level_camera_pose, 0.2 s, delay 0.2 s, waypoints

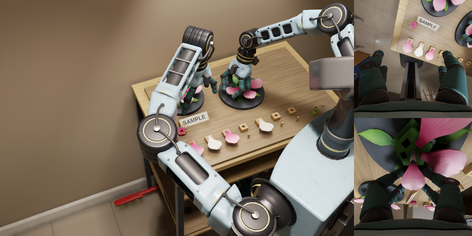R 197 1063 1033, -23 96 -18, 64 0 -77, 35, tips 19 -25 130, 19 26 131, -19 26 131, -19 -25 131. L 47 876 823, 0 100 0, 74 0 67, 112, tips 19 66 131, 19 -66 131, -19 -66 131, -19 66 131. Base. Camera 1132, -1 76 65, 100 1 0
R549766508477596482564500423035t500500500i500500500m500500500r500500500 L512719456500600500574500567112t500500500i500500500m500500500r500500500 B500500500

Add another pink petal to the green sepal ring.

R550763508477596482564500423038t500499500i500502500m500501500r500499500
